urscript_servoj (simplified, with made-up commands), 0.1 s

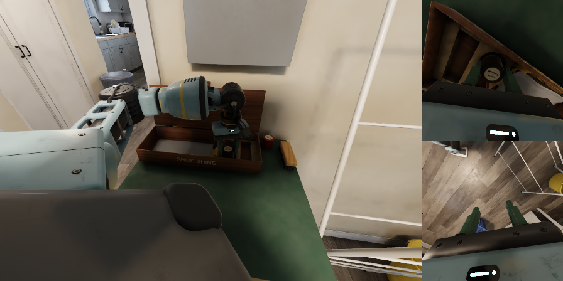R joints 123 63 -72 127 -79 104 -47, 403 -279 150, 1 0 -100, 93 37 1, 58. L joints 109 79 -75 107 -92 92 -79, 456 455 54, 0 0 -100, -96 29 0, 46. Torso joints 333. Base. Head 61 36. Camera 180 77 448, 38 71 -59, 88 -48 0
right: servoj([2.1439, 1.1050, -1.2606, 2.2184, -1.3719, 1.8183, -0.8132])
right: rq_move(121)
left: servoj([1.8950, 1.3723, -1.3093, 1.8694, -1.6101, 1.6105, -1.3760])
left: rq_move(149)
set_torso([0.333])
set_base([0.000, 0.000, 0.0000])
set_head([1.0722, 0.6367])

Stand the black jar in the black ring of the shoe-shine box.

left: servoj([1.8764, 1.3726, -1.3153, 1.8700, -1.6208, 1.5877, -1.3759])
left: rq_move(173)
set_base([0.000, 0.000, 0.0001])
set_head([1.0704, 0.6368])
